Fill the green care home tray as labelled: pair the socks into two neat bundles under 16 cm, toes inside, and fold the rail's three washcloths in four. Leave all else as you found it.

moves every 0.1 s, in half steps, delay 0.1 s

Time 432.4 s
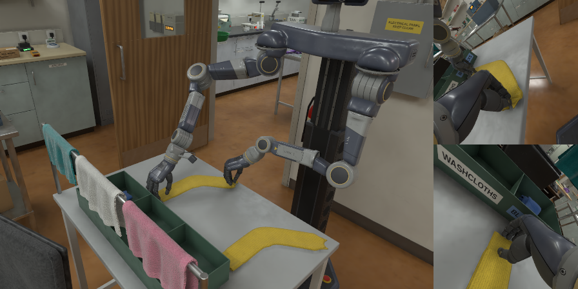C527 R448694512500600500428500431028t514525624i521568626m504568626r487569622l472571609e481596593 L519692540493600502598507479000t513463626i517450625m504451627r487453622l472451609e609644483

hold
hold
hold
R506502502t501504500i500495500m500496500r500496500l500497500
R506502505t500505500i500494500m500494500r500495500l500495500
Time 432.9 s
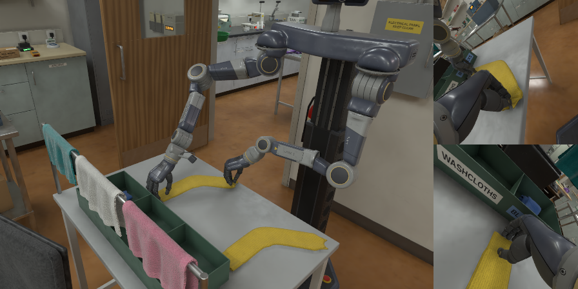C527 R448694513500600500428500431028t515525624i521568626m504568626r487569622l472571609e481597593 L519692540493600502598507479000t513463626i517450625m504451627r487453622l472451609e609644483

R506502505t500505500i500494500m500494500r500495500l500495500
R506502505t500505500i500493500m500494500r500494500l500495500
R508502503t500505500i500494500m500494500r500494500l500495500
R508502503t500505500i500493500m500494500r500494500l500495500
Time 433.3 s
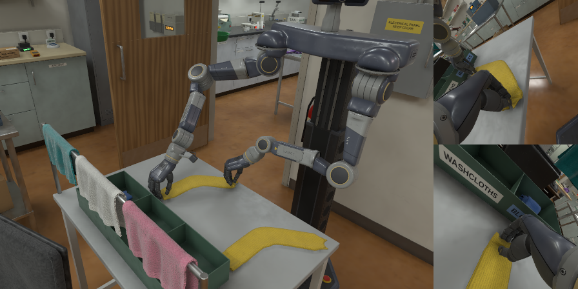C527 R449694513500600500428500431015t515530624i521560626m504560626r487561622l472564609e481597594 L519692540493600502598507479000t513463626i517450625m504451627r487453622l472451609e609644483

R506502505t500505500i500493500m500494500r500494500l500495500
R506502505t501505500i500493499m500494499r500494500l500494500
R506502505t501506500i500492498m500494499r500494500l500494500
R506502505t501506500m500494500r500494500l501494500
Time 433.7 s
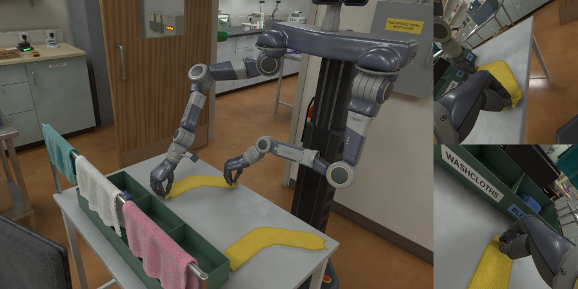C527 R450694514500600500428500431002t514535625i521552626m504553625r487554622l472557609e482597595 L519692540493600502598507479000t513463626i517450625m504451627r487453622l472451609e609644483

Rt500507500m500495500r500494500l501494500
Rt501507498m500498499l500494500
Rt502516495i498490497m501495497
Rt503524491i498486495m501492496
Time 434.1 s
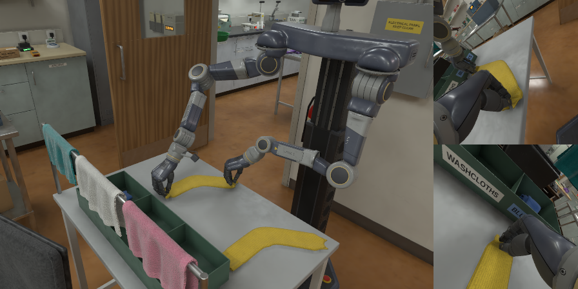C527 R450694514500600500428500431000t515537625i522552626m504551626r487547622l472550610e482597596 L519692540493600502598507479000t513463626i517450625m504451627r487453622l472451609e609644483

Rt503526490i498484494
Rm500492496
Rm500491496
hold
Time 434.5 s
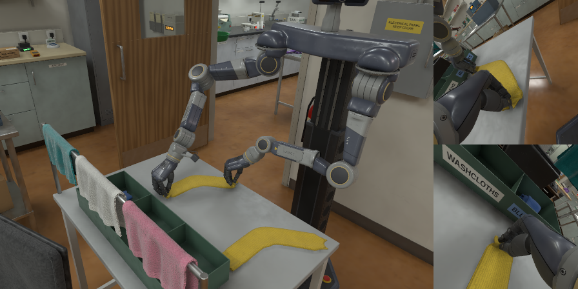C527 R450694514500600500428500431000t514537625i524548625m503550626r487547622l472549609e482597596 L519692540493600502598507479000t513463626i517450625m504451627r487453622l472451609e609644483

Rt504527490
Rm502492496
hold
R500502503t504527489 L501498498
R500498503 L501494498
R499492502m501491495 L501490498
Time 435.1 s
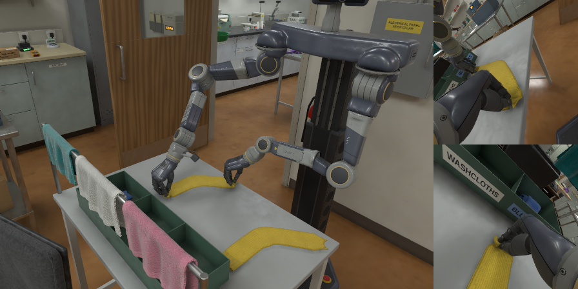C527 R450694515500600500428500431000t514538626i524548625m504550627r487547622l472549609e482597596 L519692540493600502598507479000t513463626i517450625m504451627r487453622l472451609e609644483

R499484502 L501484498
R497474500 L500478500
R497466500 L501472498
R497460498 L500466497
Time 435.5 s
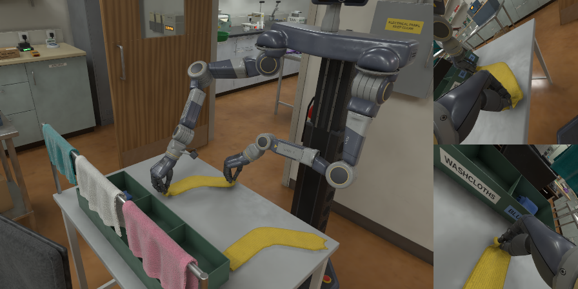C527 R449690515500600500428500431000t513538625i524547625m503550627r487547622l472549609e481595597 L518688539493600502598507479000t513463626i517450625m504451627r487453622l472451609e608644483

R495456496 L498462496
R495452496 L498460496
R497450498 L499458494
R504450495 L502454494e481488486
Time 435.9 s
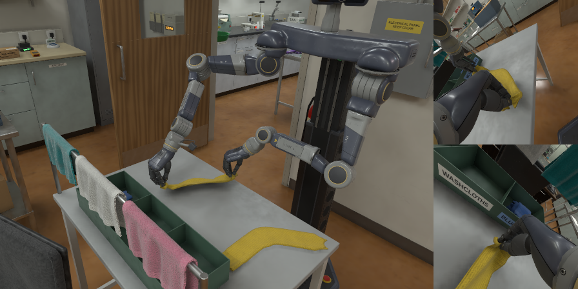C527 R448680514500600500428500431000t513538625i524547625m503550627r487547622l472549609e479586597 L517680538493600502598507479000t513463626i517450625m504451627r487453622l472451609e606643481

R509450492499500502500 L507454490498500499500
R515450484 L514452481
R521450478499500502500 L522452474500500497500
R530452470498500503500 L530452467
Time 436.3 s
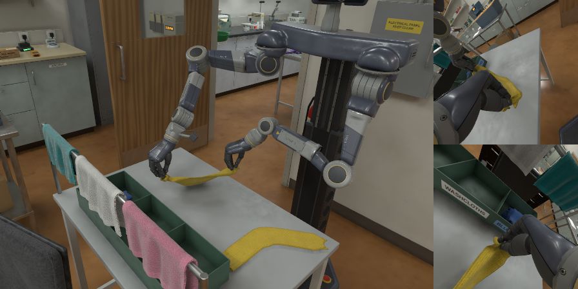C527 R449670512499600499428499431000t513538625i524547625m503550627r487547622l472549609e479579597 L519670535494600501598506479000t513463626i517450625m504451627r487453622l472451609e604642479

R535454464 L534454461
R539458462497500500500 L540460457500500497500e531504488
R540464460497500500500 L541466456e534502488
R540474460498500503500 L541474456
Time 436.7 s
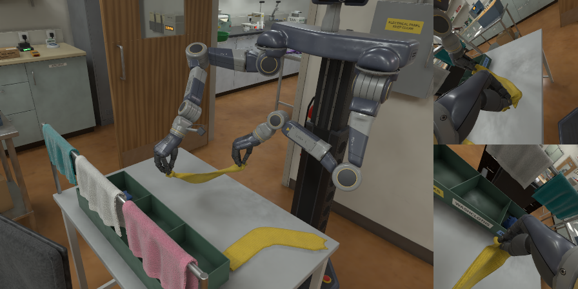C527 R457661504498600497428497431000t513538625i524547625m503550627r487547622l472549609e478575595 L526661527495600501598505479000t513463626i517450625m504451627r487453622l472451609e610642477

R539480462 L540482457500500497500
R540488463499500502500 L540490460
R539496462499500502500 L542496461
R544500461499498502500e498524463 L543500460498500499500e554500498
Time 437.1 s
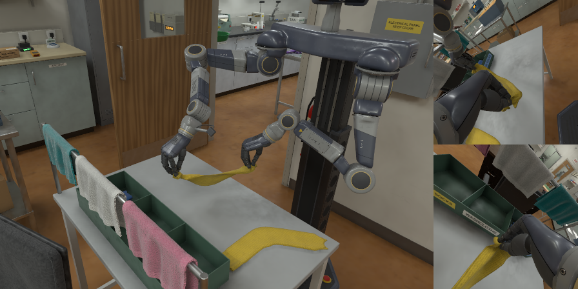C527 R465657495496600496428495431000t513538625i524547625m503550627r487547622l472549609e477576589 L535657518496600501598504479000t513463626i517450625m504451627r487453622l472451609e620644478

R547498458498498503500 L546500455
R551498456 L550500453
R553500452499500502500 L553500452500500497500
R556500452499500502500 L556502452
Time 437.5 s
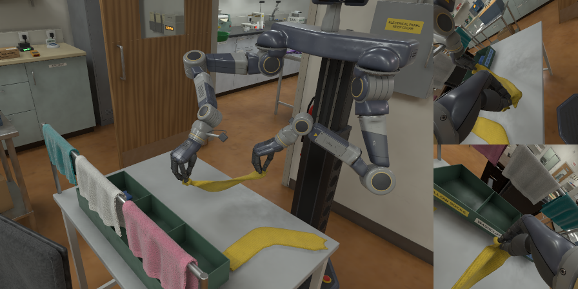C527 R475657486495600495428493431000t513538625i524547625m503550627r487547622l472549609e476580580 L545657508497600500598503479000t513463626i517450625m504451627r487453622l472451609e633642474

R556500452498500503500 L559502452
R556500455 L558502453
R556500455497500500500 L556500455500500497500e578448473
R556500455497500500500 L555500456e576446485
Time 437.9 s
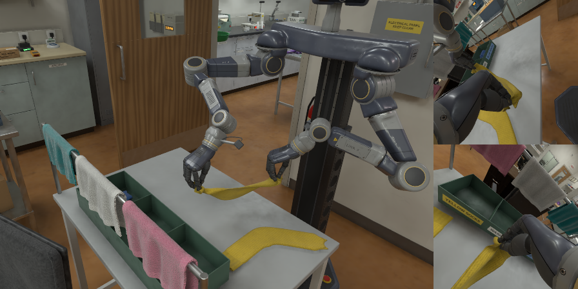C527 R487657475494600494428491431000t513538625i524547625m503550627r487547622l472549609e478583567 L557658497498600500598502479000t513463626i517450625m504451627r487453622l472451609e650631463

R554502455498498503500 L555502456e577440490
R551502458 L551502458e574436495
R549502462499500502500 L549502462501500498500e564438501
R544500465497500500500 L544502465
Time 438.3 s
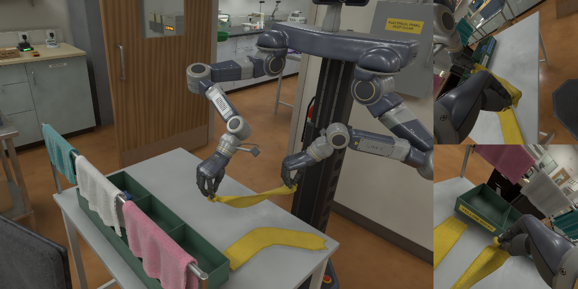C527 R498658465492599493429489430000t513538625i524547625m503550627r487547622l472549609e481587555 L568658488499600500598501479000t513463626i517450625m504451627r487453622l472451609e667618461

R538502469496500502500 L538504469
R533502472 L534504475498500499500e533440492
R528504479 L528504479e522434481
R522504484499498502500 L521504486e514448485
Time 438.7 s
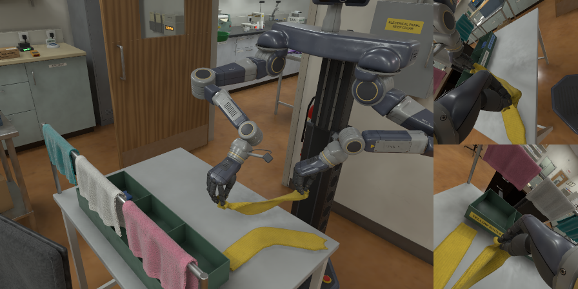C527 R506659458491599491429487431000t513538625i524547625m503550627r487547622l472549609e486589545 L577659481499600500598501479000t513463626i517450625m504451627r487453622l472451609e678605461

R516504489 L514506488e507474498
R508510496 L509512494500500497500
R504516498 L506518499
R503524500 L502524501
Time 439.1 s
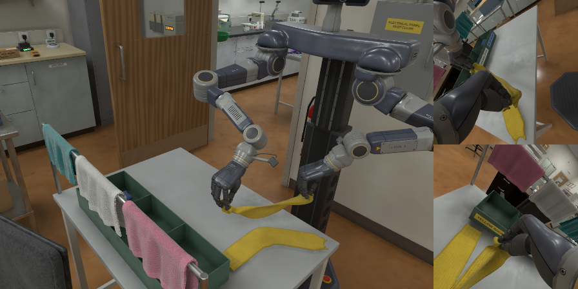C527 R509661456491599491430487430000t513538625i524547625m503550627r487547622l472549609e489590541 L580661479501600500598500479000t513463626i517450625m504451627r487453622l472451609e680598460

R502530501 L500528500
R499528502 L500526500
R499518502 L500520500
R500510503 L500512503
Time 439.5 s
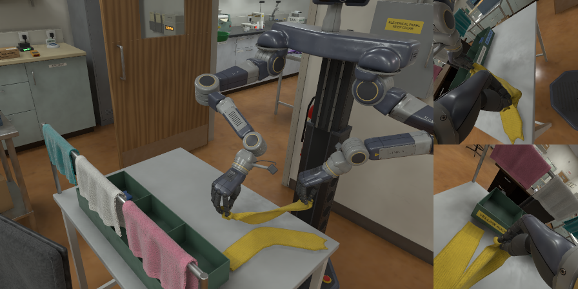C527 R509667455491599490430487430000t513538625i524547625m503550627r487547622l472549609e490593540 L580667478501600500598499479000t513463626i517450625m504451627r487453622l472451609e680600460

R500506503 L500506503
L500502503
hold
hold
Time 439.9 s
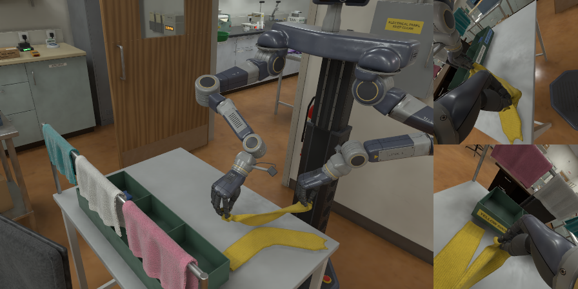C527 R509668455491599490430487430000t513538625i524547625m503550627r487547622l472549609e490594540 L580668478501600500598499479000t513463626i517450625m504451627r487453622l472451609e680601461

hold
hold
R499498504 L499498504
R498498506 L498500506
hold
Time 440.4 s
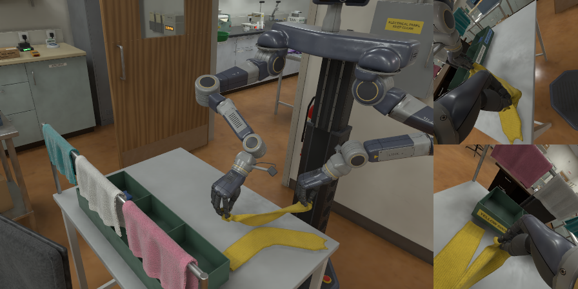C527 R509668455491599490430487430000t513538625i524547625m503550627r487547622l472549609e490594540 L580668478501600500598499479000t513463626i517450625m504451627r487453622l472451609e679601461

hold
hold
hold
hold
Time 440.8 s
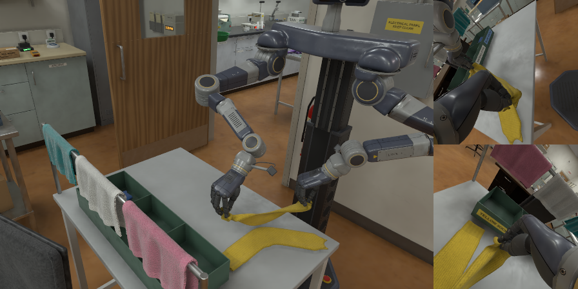C527 R509668456491599490430487430000t513538625i524547625m503550627r487547622l472549609e490594541 L579668478501600500598499479000t513463626i517450625m504451627r487453622l472451609e679601461

hold
R501502498 L501500498
R502506494 L504504495
R507510488e512498481 L505510486
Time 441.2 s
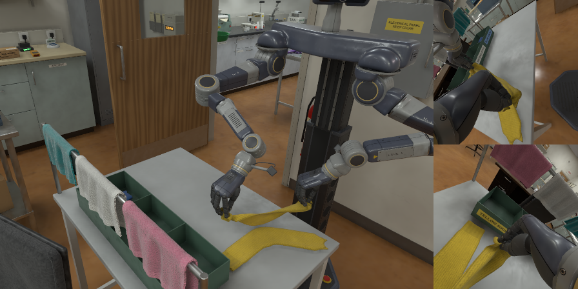C527 R509668455491599490430487430000t513538625i524547625m503550627r487547622l472549609e490594540 L579668478501600500598499479000t513463626i517450625m504451627r487453622l472451609e679601461

R507516480e516490472 L507516480
R508520476 L508520476
R509522474 L510524473499500502500
R509524474 L510524473
